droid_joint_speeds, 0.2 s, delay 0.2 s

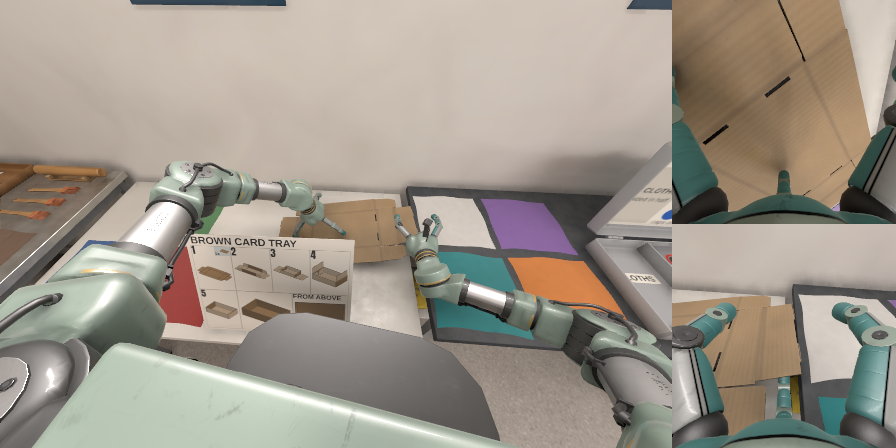R joints 48 36 -88 101 -9 -71 -126, 615 -141 928, 95 11 -29, -2 -91 -42, 116, tips 0 -66 147, 57 33 147, -57 33 147. L joints 77 27 -117 68 85 -41 -104, 644 195 834, 37 -13 -92, 92 20 34, 142, tips 0 109 127, 96 -55 129, -95 -55 129. Torso joints 474. Base. Head 12 50. Camera 101 16 1505, 63 13 -77, 21 -98 0

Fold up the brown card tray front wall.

[0.00, 0.00, 0.00, 0.01, 0.00, -0.01, 0.00, 0.19, 0.000, 0.000, 0.000, 0.000, 0.000, 0.000, 0.000, 0.000, 0.000, 0.05, 0.12, 0.01, 0.13, -0.03, 0.01, 0.00, 0.00, 0.000, 0.000, 0.000, 0.000, 0.000, 0.000, 0.000, 0.000, 0.000, 0.000, 0.000, 0.000, 0.00, 0.00, 0.00]
